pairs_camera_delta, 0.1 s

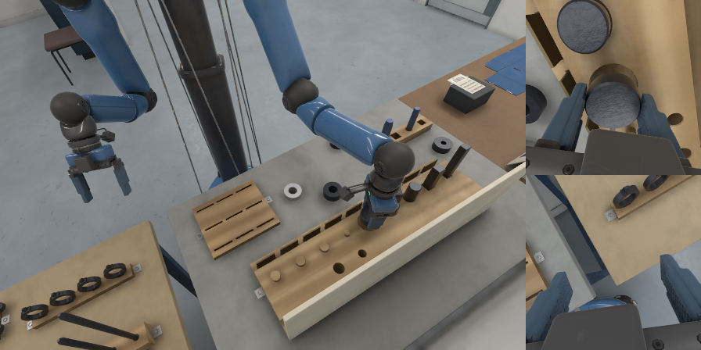R -410 48 724, 17 91 38, -98 18 0, 94. L 287 105 729, 11 60 79, -2 80 -60, 55. Base. Camera 760, -11 -61 -79

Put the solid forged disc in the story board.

R: position x=-1 y=-1 z=+0 rotation rx=-0.1 ry=+0.0 rz=+0.0 | L: position x=+1 y=+5 z=+7 rotation rx=-0.3 ry=+0.1 rz=+0.0 grip=-10 | base forward=+0 left=+0 turn_left=+0.0
